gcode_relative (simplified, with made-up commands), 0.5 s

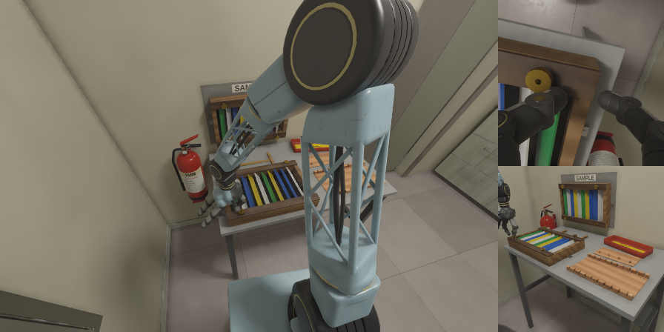R 468 209 89, 0 0 -100, -27 96 0, 33, tips 0 -27 175, 30 125 157, 0 28 178, -30 124 157. Base. Camera 21 192 797, 71 -10 -70, -15 -99 0

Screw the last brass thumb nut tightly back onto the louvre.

G91 G1 X-9.8 Y-39.8 Z0.2 A0.0 B0.0 C0.0 S36.4
M100 (thumb) 0.0 -2.6 0.5
